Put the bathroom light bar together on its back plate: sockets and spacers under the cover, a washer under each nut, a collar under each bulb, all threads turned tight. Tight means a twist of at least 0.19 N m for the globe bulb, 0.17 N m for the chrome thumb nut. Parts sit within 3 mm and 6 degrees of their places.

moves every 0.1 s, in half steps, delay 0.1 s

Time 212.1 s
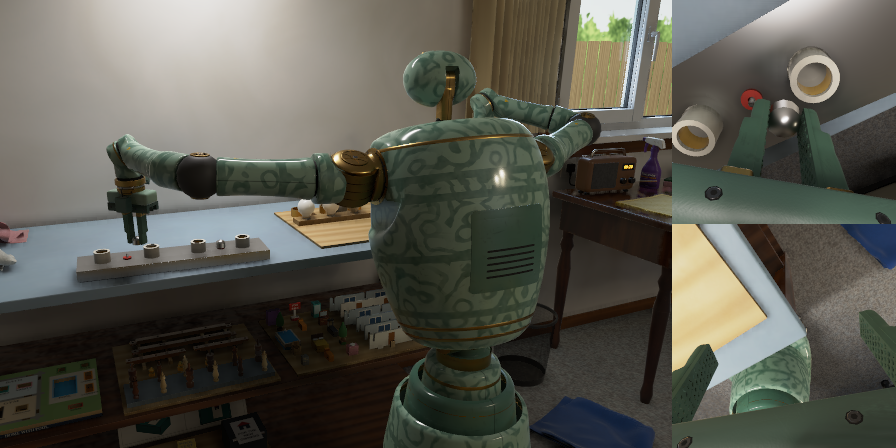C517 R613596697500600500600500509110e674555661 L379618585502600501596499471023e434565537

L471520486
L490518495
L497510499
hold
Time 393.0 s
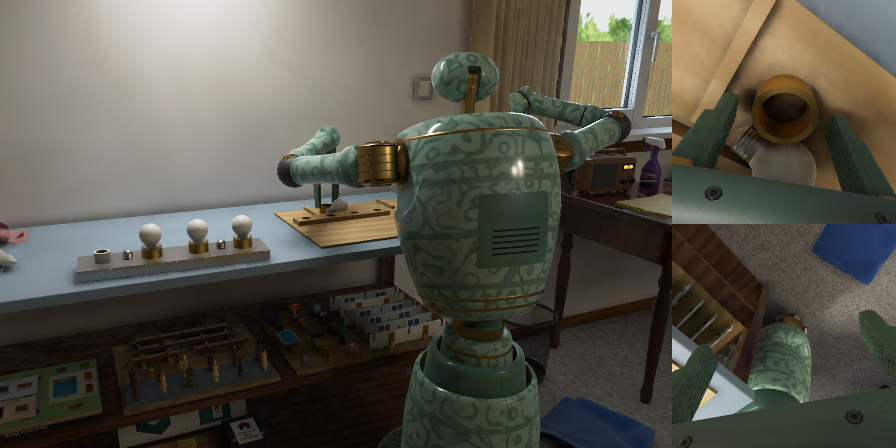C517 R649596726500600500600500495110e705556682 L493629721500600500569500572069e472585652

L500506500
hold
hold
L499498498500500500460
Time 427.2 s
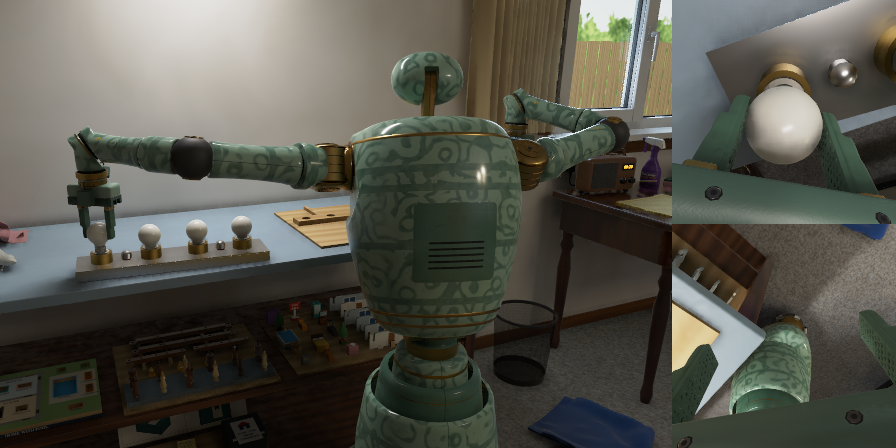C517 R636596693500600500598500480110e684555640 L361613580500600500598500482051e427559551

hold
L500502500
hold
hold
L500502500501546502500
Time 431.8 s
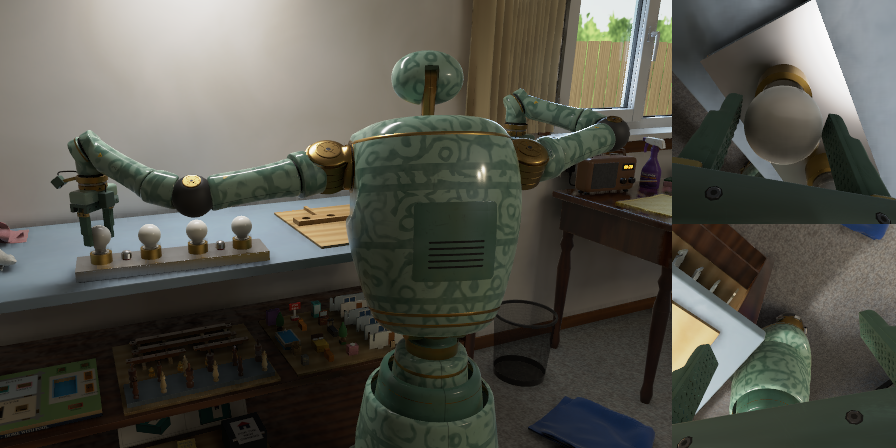C517 R636596693500600500598500480110e684555640 L361615579500600499523500597062e426580555

L502500499499384498500
L502500499497384499500e500482494
L499498498497384499500
L500498500499384498500e499486498
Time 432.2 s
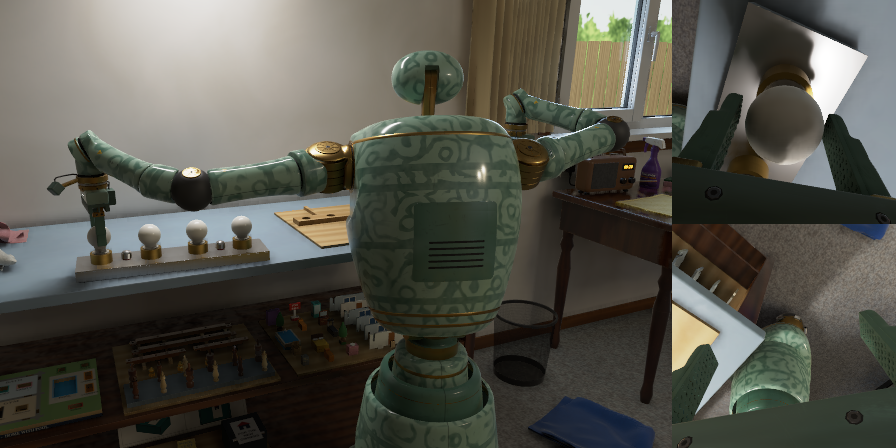C517 R636596692500600500598500480110e684555640 L361615579501600499440501580062e426576553

L501500502500384500500
L502500499500384500500
L501498497499384498500e501482496
L499498498499384498500
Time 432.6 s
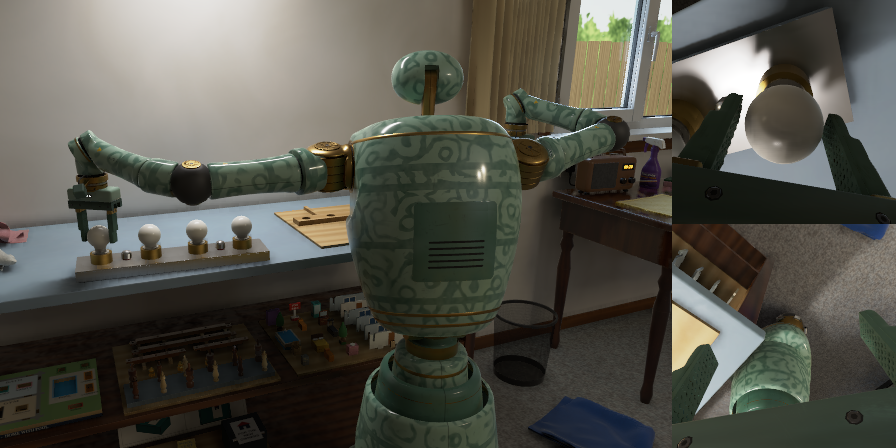C517 R636596693500600500598500480110e684555640 L361615579501600499400501507062e426572552

L500500500499384498500
L502500499499386498500e505480494
L502498499499386498500
L500498500499384498500e502484499
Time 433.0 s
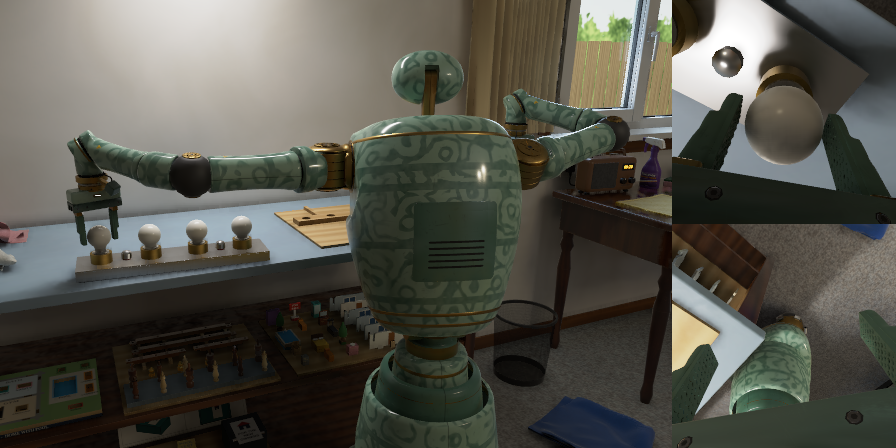C517 R636596693500600500598500480110e684555640 L361615579501600500430501428062e427568551

L499500498500384500500
L500500500500384500500
L500498500499384498500e504482499
L500498500499384498500
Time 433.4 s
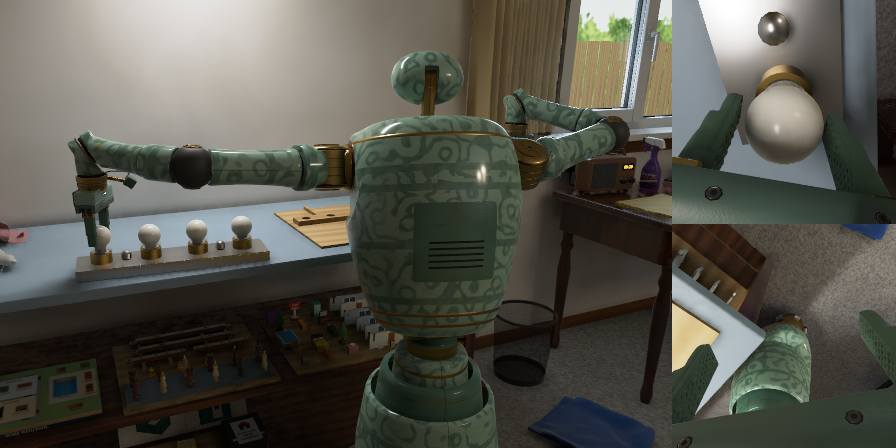C517 R636596693500600500598500480110e684555640 L361615579501600500509500400062e427563551

L500500500499384498500
L501500497500384500500
L499498498500394500460e506482498
L500498500500434500460
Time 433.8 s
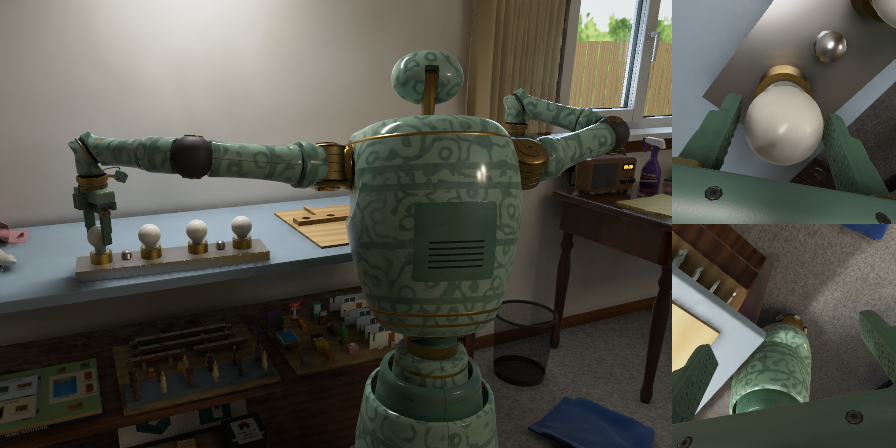C517 R636596693500600500598500480110e684555640 L361616579500600500576500434062e428558551

L500500500500486500460
L500500500502544499490
L500500500502588499490
L500500500501610502490
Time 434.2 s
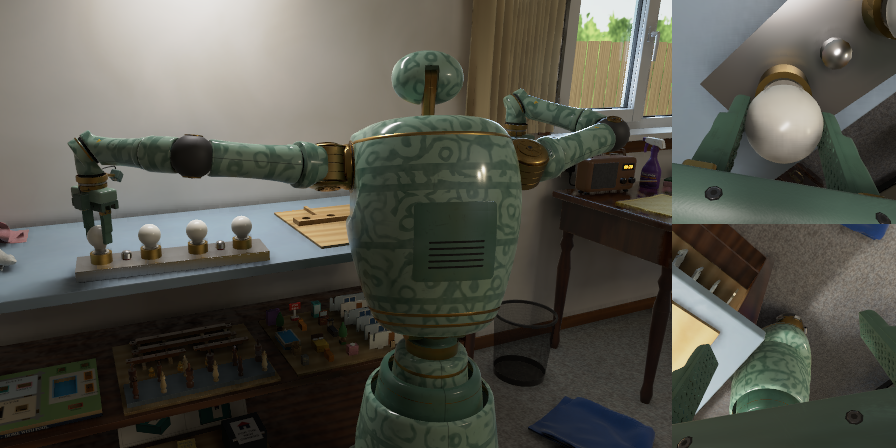C517 R636596693500600500598500480110e684555640 L361615579501600500580500439052e428558551

L500500500501612502500e501526496
L500500500503612501500
L500500500503612501500
L500500500503610501500
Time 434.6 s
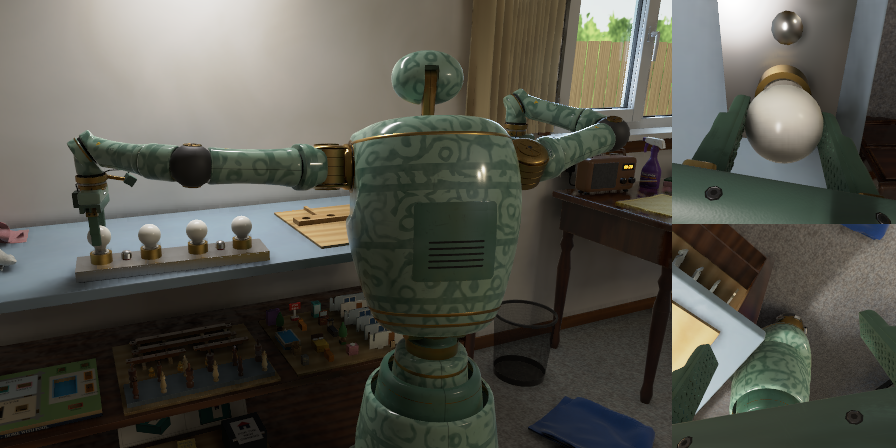C517 R636596693500600500598500480110e684555640 L361615579501600500519500402052e427563551

L500500500503610501500e498526501
L500500500503612501500
L500500500503612501500
L502500499503610501500
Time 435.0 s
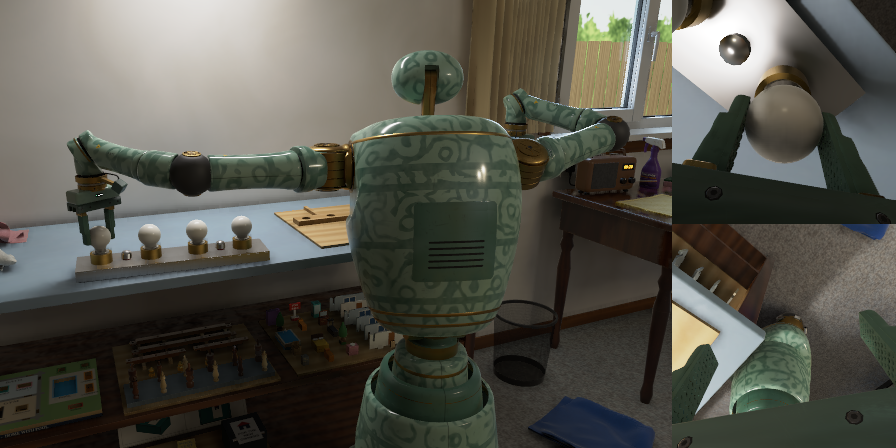C517 R636596693500600500598500480110e684555640 L361615579501600499440500420052e427567551

L503502501503612501500e500524500
L502502499503612501500
L500500500502612499500
L500500500502612499500e498518507
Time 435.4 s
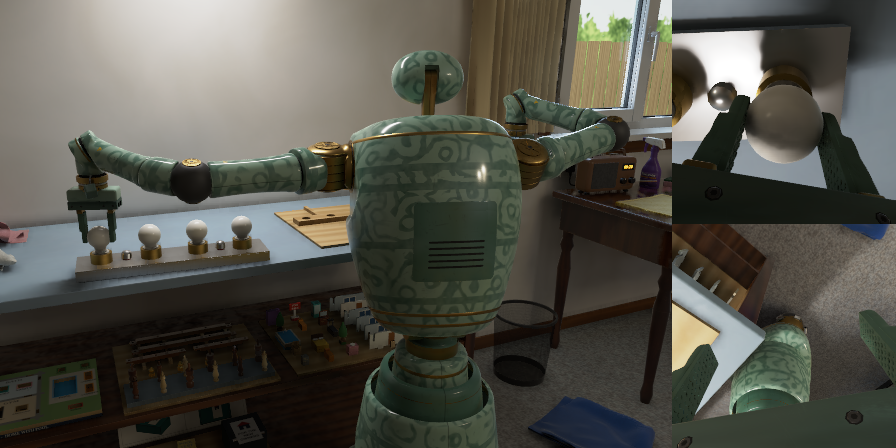C517 R636596693500600500598500480110e684555640 L361616579500600499400500500052e427571551

L502502499502612499500
L502502499501612502500e497524505
L501500497500610500500
L501500497500612500500
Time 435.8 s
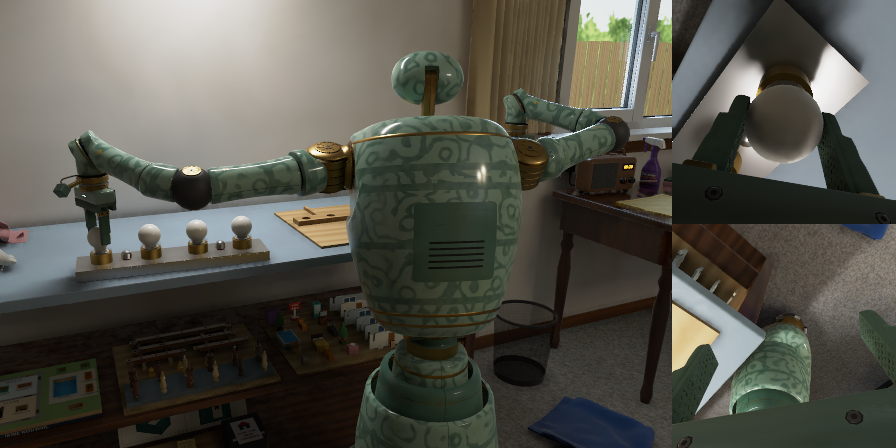C517 R636596692500600500598500480110e684555640 L361616579500600499433501574052e426575552

L502500499502612499500e500520506
L501500497503610501500
L500500500501612502500
L500500500501612502500e499520511
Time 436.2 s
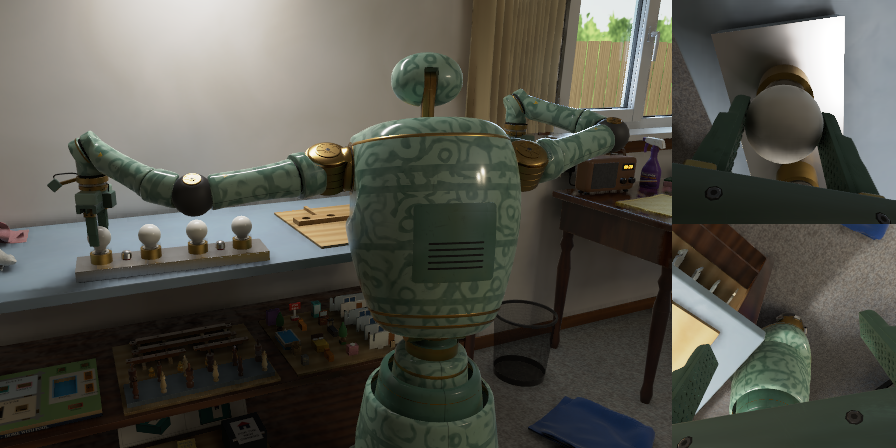C517 R636596693500600500598500480110e684556640 L361616579500600499499501600052e426579554

L499500498501604502500
L500500500502564499500
L500500500500524500500
hold
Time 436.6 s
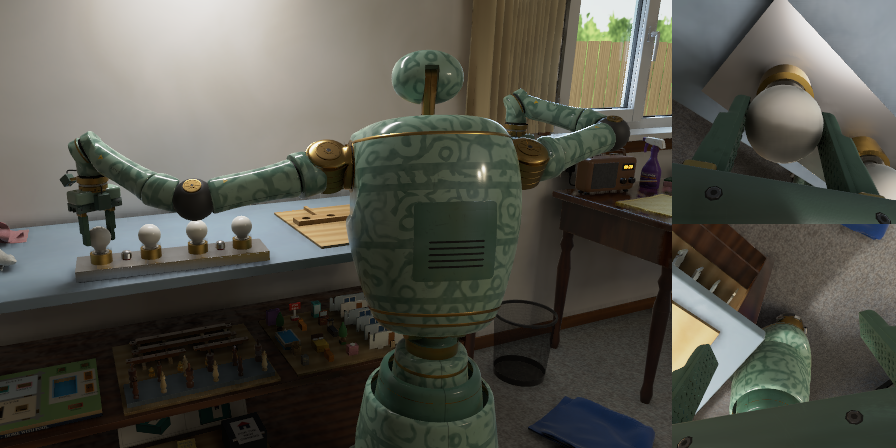C517 R636596693500600500598500480110e684555640 L361616579500600499564501577052e426582556

hold
L499500498502498499511
L499500498502490499500
L502500499500452500500
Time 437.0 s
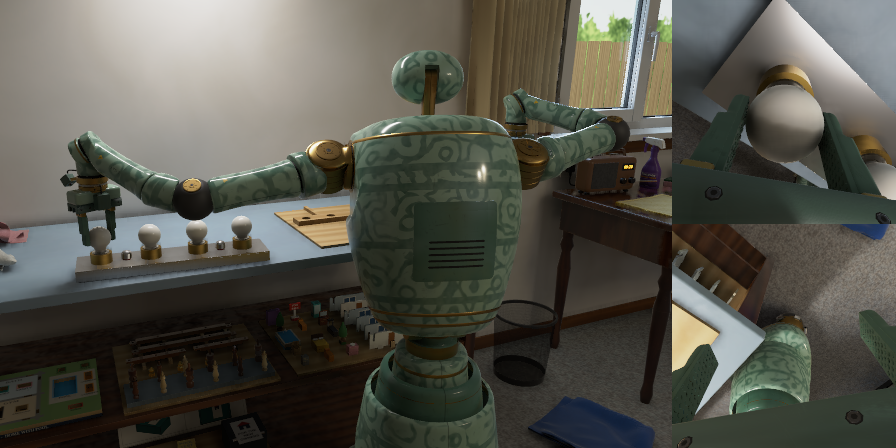C517 R636596693500600500598500480110e684555640 L361616579500600499564500577063e426582556

L502500499500410500500e500490492
L502498499499392498500
L500498500499388498500
L500498500499390498500e500484494
